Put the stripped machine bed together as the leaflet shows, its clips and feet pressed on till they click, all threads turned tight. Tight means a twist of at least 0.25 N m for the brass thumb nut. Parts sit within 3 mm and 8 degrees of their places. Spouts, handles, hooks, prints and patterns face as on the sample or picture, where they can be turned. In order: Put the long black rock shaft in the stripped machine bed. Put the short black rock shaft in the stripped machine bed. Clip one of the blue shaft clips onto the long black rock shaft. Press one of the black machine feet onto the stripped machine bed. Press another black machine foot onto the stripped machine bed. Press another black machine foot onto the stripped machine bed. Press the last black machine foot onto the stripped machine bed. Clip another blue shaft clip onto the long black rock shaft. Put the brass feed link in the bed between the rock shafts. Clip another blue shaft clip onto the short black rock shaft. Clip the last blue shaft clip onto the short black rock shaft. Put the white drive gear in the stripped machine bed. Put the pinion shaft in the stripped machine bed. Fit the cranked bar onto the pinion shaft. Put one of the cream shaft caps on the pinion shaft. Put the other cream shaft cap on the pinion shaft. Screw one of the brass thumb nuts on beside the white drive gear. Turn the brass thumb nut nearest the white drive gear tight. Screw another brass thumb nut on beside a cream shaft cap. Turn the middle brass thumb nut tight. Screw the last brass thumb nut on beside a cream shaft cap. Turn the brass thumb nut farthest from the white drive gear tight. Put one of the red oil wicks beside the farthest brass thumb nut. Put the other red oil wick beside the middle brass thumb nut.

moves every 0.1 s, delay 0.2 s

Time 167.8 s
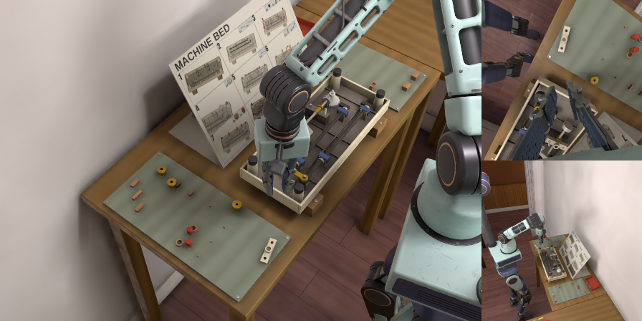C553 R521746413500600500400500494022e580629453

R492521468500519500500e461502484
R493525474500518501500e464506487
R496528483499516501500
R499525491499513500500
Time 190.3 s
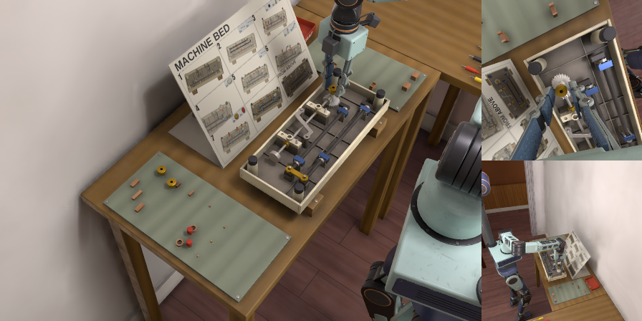C553 R560751496500600499582500442030e637657463

R500500500500446500500
R500500500500445500500e504512502
R500500500500445500500
R499500500500445500500e503512502
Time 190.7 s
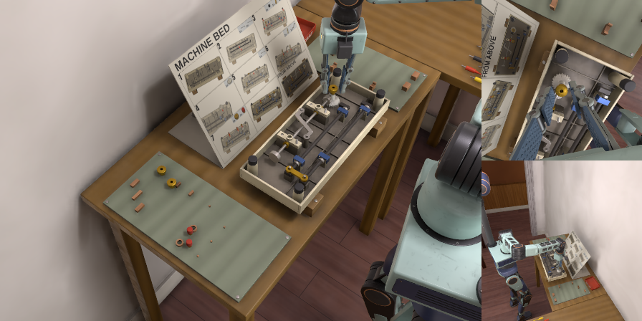C553 R560751496500600499599500511030e639661464

R500500500500445500500e505517502
R500500500500448500500e505518502
R500500500500468500500
R500500500500488500500
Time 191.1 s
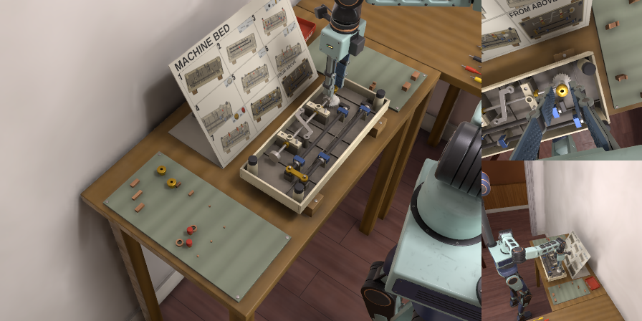C553 R560751496500600500552501586030e641669465

hold
hold
R500500500500501500470
hold
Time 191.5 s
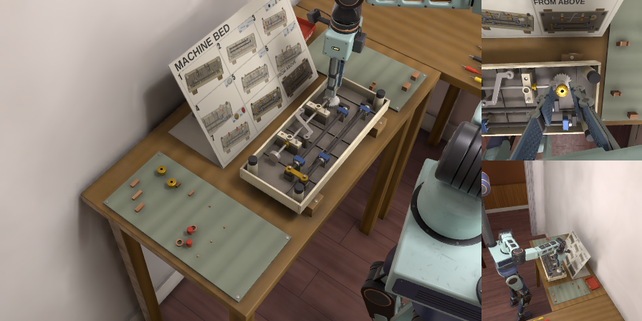C553 R560751496500600500542501591030e641669465

hold
hold
hold
hold
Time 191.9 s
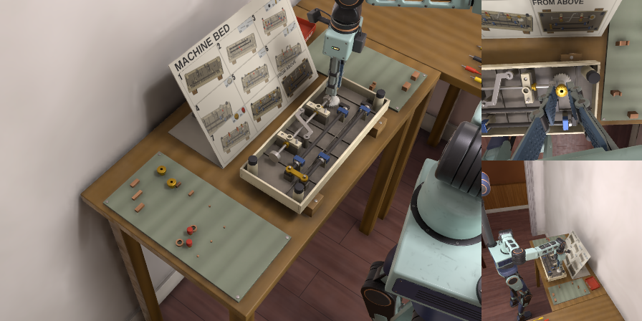C553 R560751496500600500543500590021e641669465

R500500499500504500500
R500500499500523500500e499498500
R500500499500544500500
R500500499500554500500e498492499
